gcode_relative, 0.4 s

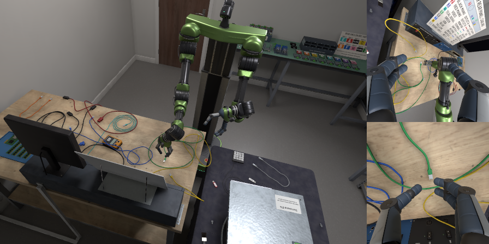R 716 -125 944, 8 0 -100, -1 100 0, 24, tips 0 -21 145, 12 20 146, -12 20 146. L 645 137 1235, 62 -47 -63, 11 -75 66, 84, tips 0 51 145, 12 -50 147, -12 -50 147. Base. Camera 1511 200 2107, -68 -19 -70, -34 94 8

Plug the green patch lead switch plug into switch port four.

T1 G91 G1 X-1.3 Y1.0 Z-0.9 A-0.4 B0.0 C0.5 S24.1
T2 G91 G1 X0.0 Y0.0 Z0.0 A0.0 B0.0 C0.0 S84.2
